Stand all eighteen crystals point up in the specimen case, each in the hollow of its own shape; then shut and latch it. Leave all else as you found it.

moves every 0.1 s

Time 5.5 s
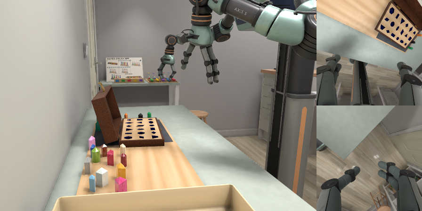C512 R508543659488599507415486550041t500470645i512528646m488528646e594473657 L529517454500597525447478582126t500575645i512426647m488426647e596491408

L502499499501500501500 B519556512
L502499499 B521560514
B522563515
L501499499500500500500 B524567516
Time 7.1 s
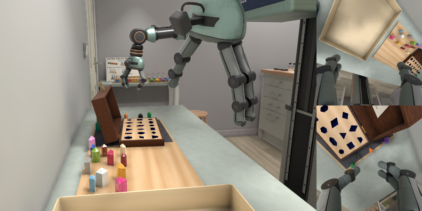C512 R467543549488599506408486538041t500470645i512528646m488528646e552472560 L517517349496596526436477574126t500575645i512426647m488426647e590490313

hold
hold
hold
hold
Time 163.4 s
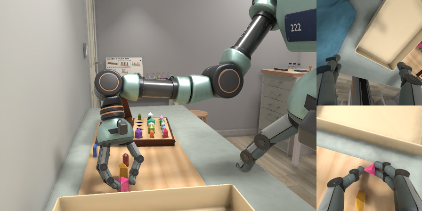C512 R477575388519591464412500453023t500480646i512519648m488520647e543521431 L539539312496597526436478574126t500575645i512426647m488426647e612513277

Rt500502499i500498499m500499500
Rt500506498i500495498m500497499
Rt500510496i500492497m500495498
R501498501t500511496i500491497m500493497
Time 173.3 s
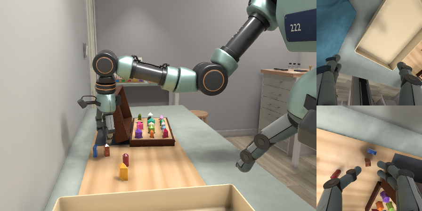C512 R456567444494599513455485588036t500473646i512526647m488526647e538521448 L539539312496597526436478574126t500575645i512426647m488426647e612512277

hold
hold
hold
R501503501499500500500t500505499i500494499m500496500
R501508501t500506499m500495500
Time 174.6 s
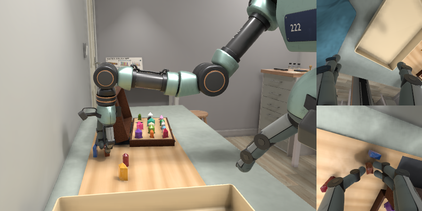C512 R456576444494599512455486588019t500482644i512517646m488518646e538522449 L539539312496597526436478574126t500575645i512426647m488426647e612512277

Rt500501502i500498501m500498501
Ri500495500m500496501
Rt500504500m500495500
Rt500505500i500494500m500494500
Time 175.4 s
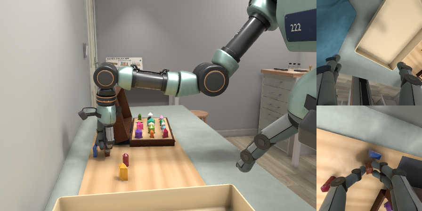C512 R456576444494599512455486588011t500485646i512513647m488513647e538522449 L539539312496597526436478574126t500575645i512426647m488426647e612512277

R501498501500499500500t500510495i500492496m500493496
R501493501i500493497m500493497
R501487501t500510496i500492497
R502477501m500493498
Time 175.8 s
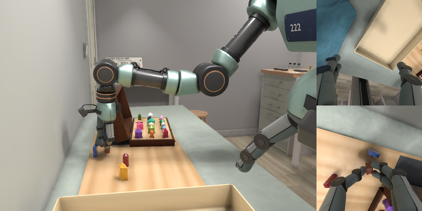C512 R456572444494599512454486588010t500486645i512512646m488513646e538522449 L539539312496597526436478574126t500575645i512426647m488426647e612513277

R503468501499499501500
R507466501
R513471503500498502500
R522479506500496503500
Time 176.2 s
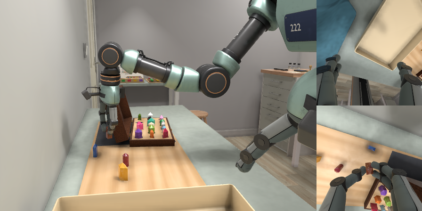C512 R459561444491599512453486587010t500486645i512512646m488513646e540523450 L539539312496597526436478574126t500575645i512426647m488426647e612512277

R531486510500494504500
R537493518500492504500
R539497526500491504500
R533498535500491502500
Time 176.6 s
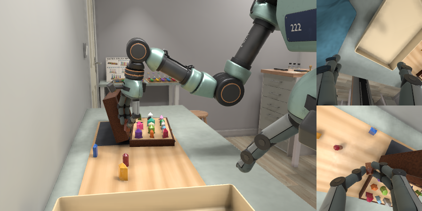C512 R475557453483598510444482581010t500486645i512512646m488513646e554531459 L539539312496597526436477574126t500575645i512426647m488426647e612512277

R524498542500492500500
R513499548500492498500
R505500552500493497500
R501500554501494497500
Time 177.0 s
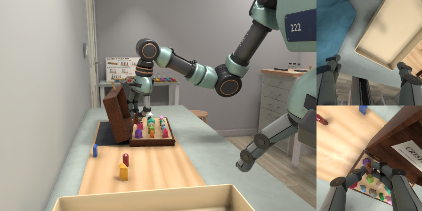C512 R479557473485598509435483574010t500486645i512512646m488513646e561527485 L539539313496597526436478574126t500575645i512426647m488426647e612513277

R499499555501494497500
R498500555500494497500
R498500553500495498500
R499503548501496498500
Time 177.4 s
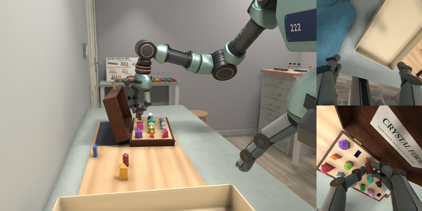C512 R478557496488599508428485568010t500486645i512512646m488513646e562514505 L539539313496597526436478574126t500575645i512426647m488426647e612513277

R499506541501497498500
R499513529500498499500
R500518519500498500500
R501517509
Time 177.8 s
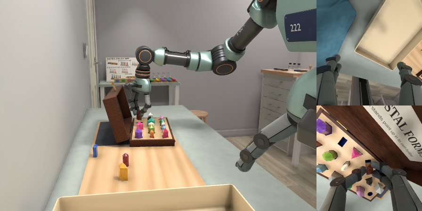C512 R478564508490599508426487566009t500486645i512512646m488513646e563510510 L539539313496597526436478574126t500575645i512426647m488426647e612513277

R501513504
R501507501501500500500
hold
hold
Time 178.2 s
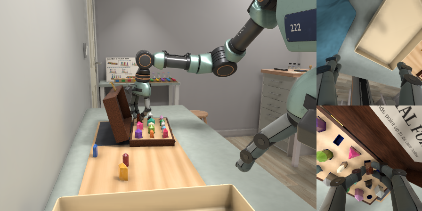C512 R478567508490599509426486565009t500486645i512512646m488513646e563511509 L539539313496597526436478574126t500575645i512426647m488426647e612513277

hold
R501503500500503499500
R501508500499505499500
R501510500499504499500
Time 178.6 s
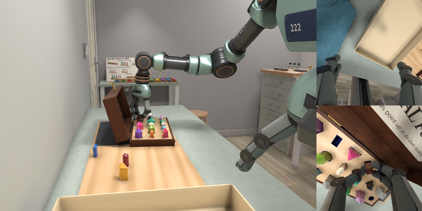C512 R478569508491599508428488569009t500486645i512512646m488513646e563512507 L539539313496597526436478574126t500575645i512426647m488426647e612513277

R501509500
R501508500
R501508500
hold
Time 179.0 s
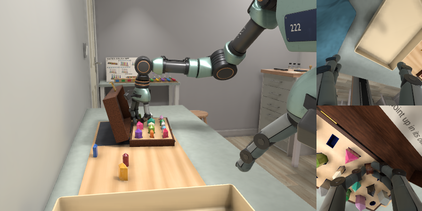C512 R478573508492599508429488569010t500486645i512512646m488513646e563514506 L539539313496597526436478574126t500575645i512426647m488426647e612513277

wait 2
R501499500t500505498i500496499m500496499
R501500500t500501500i500499500m500499500
Rt500498500i500501500m500501500
R501497500t500497500i500503500m500503500
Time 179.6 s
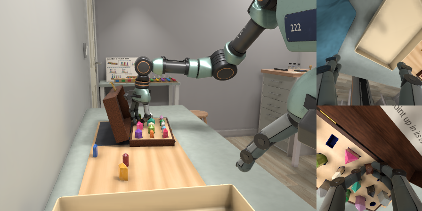C512 R478573508492599508429488569013t500484646i512513647m488514647e563514505 L539539313496597526436478574126t500575645i512426647m488426647e612513277

R501493500t500496500i500504500m500504500
R501487500
R502479498t500499500i500503500m500503500
R503473495500499500500
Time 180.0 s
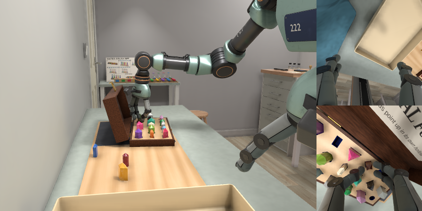C512 R478568508491599508429488569019t500481646i512517647m488517647e563512507 L539539313496597526436478574126t500575645i512426647m488426647e612513277

R505476487500497500500t500499500
R507483477500495501500i500501500
R508490465501492501500
R508494454501490501500
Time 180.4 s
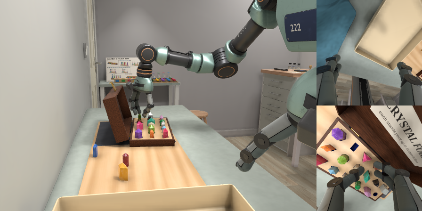C512 R481561496489599509423486562021t500480646i512518647m488518647e564512508 L539539313496597525436478574126t500575645i512426647m488426647e612513277

R507495447501488501500
R505495445502487501500
R503496444502486501500
R501497445501485501500
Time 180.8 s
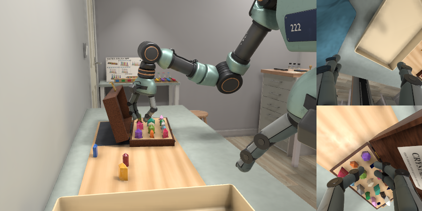C512 R482559473486599509412484545021t500480646i512518647m488518647e563525491 L539539312496597526436478574126t500575645i512426647m488426647e612513277

R497499447501485500500
R492500449501485499500
R483501459501485498500
R473502468500485497500
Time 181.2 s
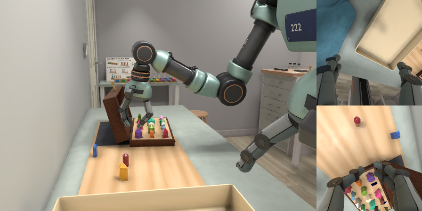C512 R478559455486599507405484527021t500480646i512518647m488518647e558532466 L539539312496597526436478574126t500575645i512426647m488426647e612513277

R462503477499485495500
R453504483498486493500
R452504488498487493500
R457503491498488494500
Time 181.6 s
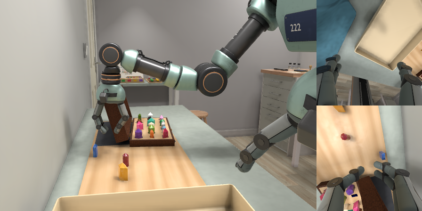C512 R457562445496600503400496504021t500480646i512518647m488518647e539522455 L539539312496597526436478574126t500575645i512426647m488426647e612513277

R466505494498490496500
R474509497498493498500
R485512499499496499500
R493512500499498500500
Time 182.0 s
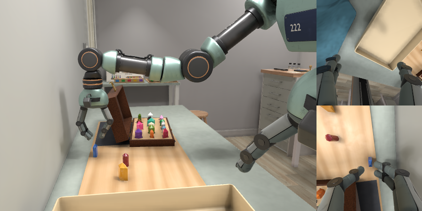C512 R447566444500600500400500495021t500480646i512518647m488518647e527511452 L539539312496597526436478574126t500575645i512426647m488426647e612512276

R498509500
hold
R501499501500500500500
hold
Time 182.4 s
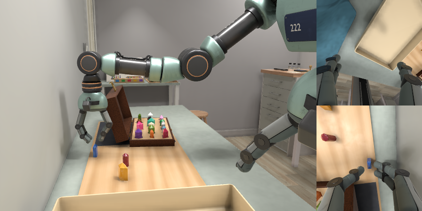C512 R447568444500600500400500494021t500480646i512518647m488518647e527510451 L539539312496597526436478574126t500575645i512426647m488426647e612512276

hold
R501503501
R501507502
R501513502
